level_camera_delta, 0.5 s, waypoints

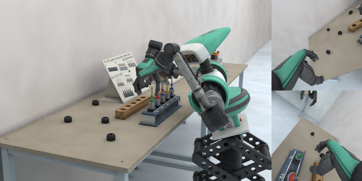R 54 464 2022, -1 100 -5, -61 -4 -79, 57, tips 15 11 125, 23 82 126, 7 83 125, -10 40 65, -21 39 57. L 52 414 1635, 0 100 1, 96 0 -29, 60, tips 15 -9 124, 24 -84 125, 7 -84 125, -10 -41 66, -22 -39 60. Base. Camera 1473, 0 24 97, 100 0 0

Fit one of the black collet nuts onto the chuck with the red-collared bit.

R374560628503551499501t500500500i500501500m500501500r500500501l500500503 L500500500t500500500i500500500m500500500l500500500
